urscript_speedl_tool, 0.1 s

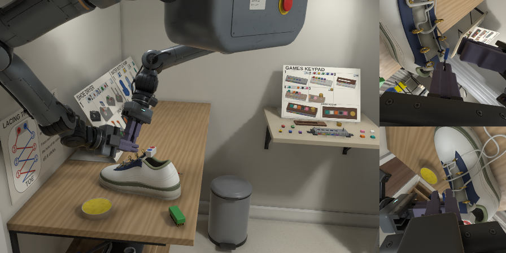R -187 482 1105, -23 81 -54, 66 54 52, 13. L -168 488 1054, 74 44 51, 8 -81 58, 2. Base. Camera 648, 1 36 93, 100 -3 0

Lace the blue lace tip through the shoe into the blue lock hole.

speedl(in_tool([0.000, 0.000, 0.000, 0.00, 0.00, 0.00]), a=5) # right
rq_move(221) # right
speedl(in_tool([0.000, 0.000, 0.000, 0.00, 0.00, 0.00]), a=5) # left
rq_move(251) # left
set_base([0.000, 0.000, 0.00])
